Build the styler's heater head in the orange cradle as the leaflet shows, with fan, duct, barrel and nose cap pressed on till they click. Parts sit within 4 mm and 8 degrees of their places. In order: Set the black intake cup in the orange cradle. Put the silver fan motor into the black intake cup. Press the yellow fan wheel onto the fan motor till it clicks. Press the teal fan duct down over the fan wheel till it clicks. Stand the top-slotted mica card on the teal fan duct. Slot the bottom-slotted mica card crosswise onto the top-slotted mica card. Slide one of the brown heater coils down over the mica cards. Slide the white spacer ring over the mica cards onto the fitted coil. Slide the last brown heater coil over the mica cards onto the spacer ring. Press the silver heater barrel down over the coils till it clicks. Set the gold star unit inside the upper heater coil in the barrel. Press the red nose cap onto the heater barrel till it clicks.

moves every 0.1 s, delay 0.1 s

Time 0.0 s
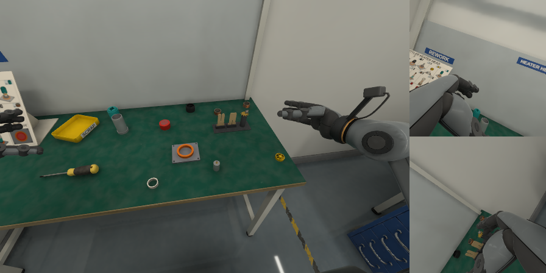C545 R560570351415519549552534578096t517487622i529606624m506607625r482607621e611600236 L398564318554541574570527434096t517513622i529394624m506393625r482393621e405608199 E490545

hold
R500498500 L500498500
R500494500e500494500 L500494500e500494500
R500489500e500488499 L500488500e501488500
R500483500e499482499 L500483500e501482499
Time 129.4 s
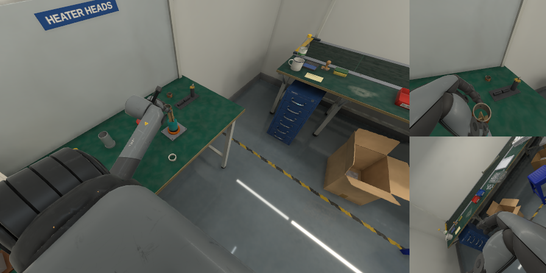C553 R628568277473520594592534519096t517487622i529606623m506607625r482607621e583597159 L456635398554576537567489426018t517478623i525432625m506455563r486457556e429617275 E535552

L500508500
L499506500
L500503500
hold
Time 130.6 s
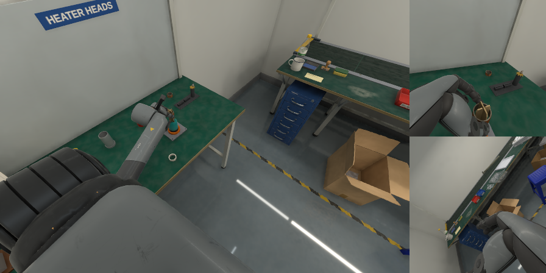C552 R628568277473519594592534519096t517487622i529606623m506607625r482607621e584597159 L456646398554576537567489426018t517478623i525432625m506455563r486457556e431618273 E535552

L499514500e502501498
L500509500e502501499
L500504500e501500499
L500501500e500500499
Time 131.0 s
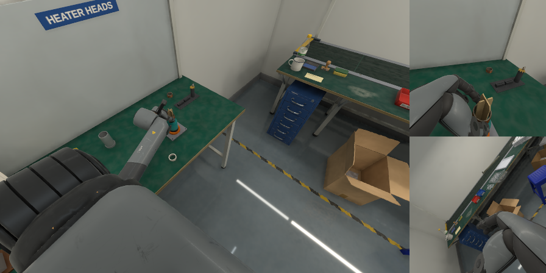C552 R628568277473519594592534519096t517487622i529606623m506607625r482607621e584597159 L456650398554576537567489426018t517478623i525432625m506455563r486457556e432618273 E535552

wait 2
L500500500t504478495i499519494
Lt503484497i499515496m500500501
Lt502499501i500496502m500501504r500501502
Lt500520502i502475502m500500506r500502504
Lt500529500i503468500m500501509r500502507
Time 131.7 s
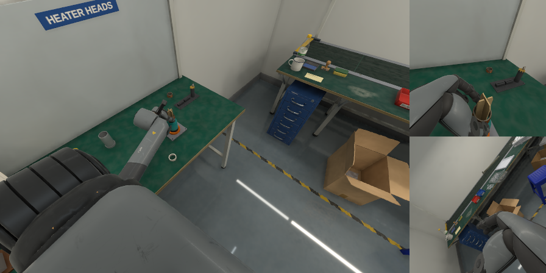C552 R628568277473519594592534519096t517487622i529606623m506607625r482607621e584597159 L456650398554576537567489426020t518478624i526429626m506456565r486457557e432618273 E535552

Lt499531497i502473497m500501508
Lt500519496i502484496m500500505r500500506
Lm500500502r500501504
Lm500500501
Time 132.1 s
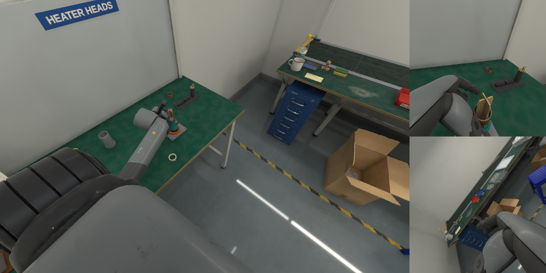C552 R628568277473519594592534519096t517487622i529606623m506607625r482607621e584597159 L456650398554576537567489426068t517511623i529396624m506456574r487459565e432618273 E535552

Li500499500
L498499499t500497501i499508502
L491496494t500492502i499514502
L484493488t500489502i499515500
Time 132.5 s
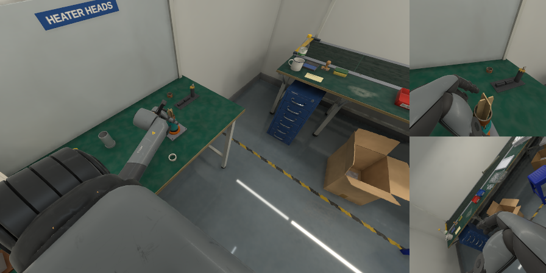C552 R628568277473519594592534519096t517487622i529606623m506607625r482607621e584597159 L454650397554576537567489426064t517510623i528402625m506456575r487460567e431618272 E535552

L478492481500501500500t500489501i499510496
L478495475500504502500t500489496i500510489
L488507466499510505500t500491493i500511485
L499520459497516508500t500490487i500504493e473483469
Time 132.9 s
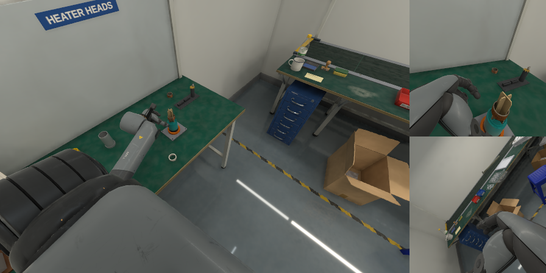C552 R628568277473519594592534519096t517487622i529606623m506607625r482607621e584597159 L447649386553578533562491422040t517494621i527419615m506456575r487460567e423614261 E535552

L504527455497518509500t500493489i500503494e473480470
L504527455497518510500
L504527455497519510500t500498498i500501499
L505526457497518509500t500495500i500505499m500500499r500500499
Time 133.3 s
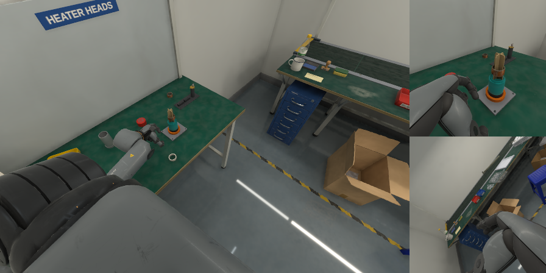C552 R628568277473519594592534519096t517487622i529606623m506607625r482607621e584597159 L448661366547587515540494408031t518487610i527422610m506456575r487460567e413606249 E535552

L504521465498514507500t500498497i500500499m500499500r500499500
L502515476499510505500t500497500i500503499m500500499r500500499
L501508488499506502500t499501498i500498500m500500501r500500501
Li500498500
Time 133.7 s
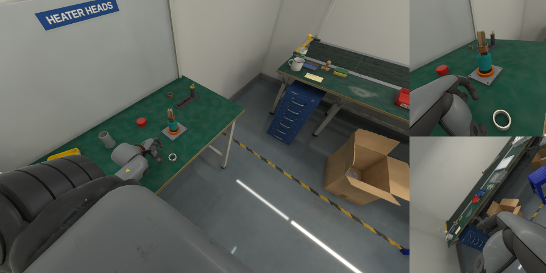C552 R628568277473519594592534519096t517487622i529606623m506607625r482607621e584597160 L449668354542590506525495403027t517484609i527424609m506456574r487460566e409601245 E535552

L500500500t500501499
hold
hold
L502501500
L514508502
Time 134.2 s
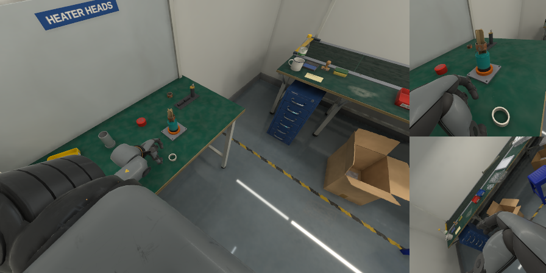C552 R628568277473519594592534519096t517487622i529606623m506607625r482607621e584597159 L449668354542590506525495403030t517485608i527422609m506456575r487460567e409601245 E535552

L526516503
L526518503
L519516502
L511513500
